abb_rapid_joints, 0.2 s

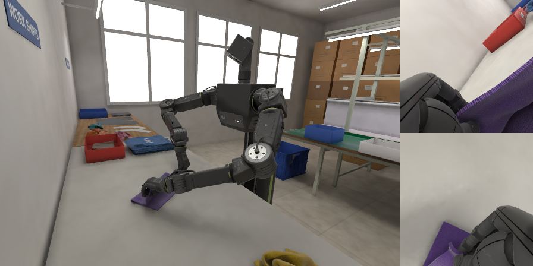R joints 74 35 -108 115 69 -66 -29, 365 -103 66, 20 -46 -86, -35 79 -51, 0, tips 13 35 104, 15 46 106, 3 43 105, -11 39 103, -23 40 92. L joints 48 34 -79 77 -48 11 102, 568 33 56, 28 -42 -86, -47 72 -50, 0, tips 14 -35 103, 17 -48 105, 3 -48 104, -10 -43 102, -23 -45 92. Torso joints 792. Base. Camera 761 780 514, -49 -84 -24, -87 50 3
T_ROB_R: MoveAbsJ [74.1,35.1,-107.9,114.7,69.0,-66.0,-29.2], vmax, fine, tool0;
T_ROB_R: g_MoveTo 0.0;
T_ROB_R: Set_thumb [13.3,35.4,103.8];
T_ROB_R: Set_index [15.2,46.3,105.9];
T_ROB_R: Set_middle [3.2,42.9,104.9];
T_ROB_R: Set_ring [-10.6,38.6,102.6];
T_ROB_R: Set_little [-23.2,39.9,92.0];
T_ROB_L: MoveAbsJ [48.2,33.8,-79.2,76.9,-47.7,10.7,102.0], vmax, fine, tool0;
T_ROB_L: g_MoveTo 0.0;
T_ROB_L: Set_thumb [14.3,-35.1,103.0];
T_ROB_L: Set_index [17.0,-47.5,104.6];
T_ROB_L: Set_middle [3.1,-47.8,103.8];
T_ROB_L: Set_ring [-10.5,-43.4,102.2];
T_ROB_L: Set_little [-23.3,-45.1,91.6];
Set_torso [791.6];
Set_base [0.0,0.0,0.0];

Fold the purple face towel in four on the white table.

T_ROB_R: MoveAbsJ [72.8,29.6,-110.9,112.8,64.1,-68.3,-23.1], vmax, fine, tool0;
T_ROB_R: Set_thumb [15.2,53.0,94.9];
T_ROB_R: Set_index [16.3,32.0,99.9];
T_ROB_R: Set_middle [3.4,37.8,102.3];
T_ROB_R: Set_ring [-10.6,39.1,102.6];
T_ROB_R: Set_little [-22.9,40.1,91.9];
T_ROB_L: MoveAbsJ [35.8,31.6,-63.1,74.0,-45.8,17.6,88.3], vmax, fine, tool0;
T_ROB_L: Set_thumb [14.9,-50.3,95.9];
T_ROB_L: Set_index [16.9,-37.0,100.6];
T_ROB_L: Set_middle [3.5,-45.1,103.1];
T_ROB_L: Set_ring [-10.5,-44.0,102.2];
T_ROB_L: Set_little [-23.2,-45.4,91.6];
Set_base [-0.1,0.0,0.0];
